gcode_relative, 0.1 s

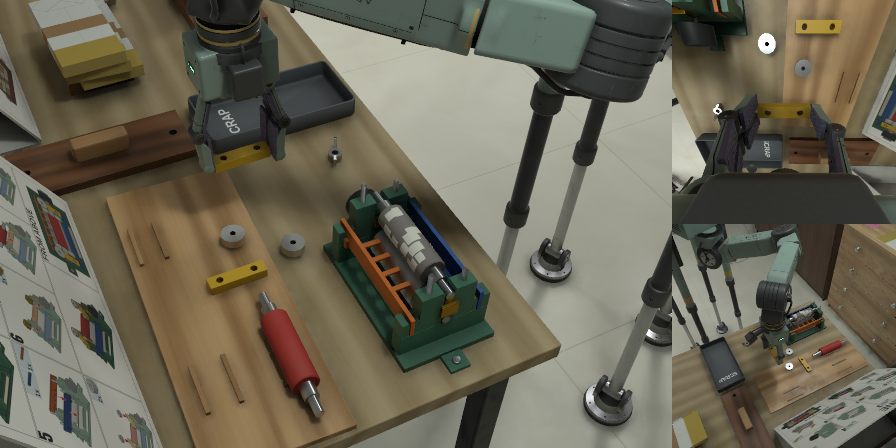R 735 -215 887, -1 1 -100, 92 -39 -1, 65. Camera 1224 328 1514, -54 -44 -72, -65 76 2

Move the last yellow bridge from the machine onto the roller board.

G91 G1 X8.5 Y-22.3 Z-8.0 A0.0 B0.0 C0.0 S57.5
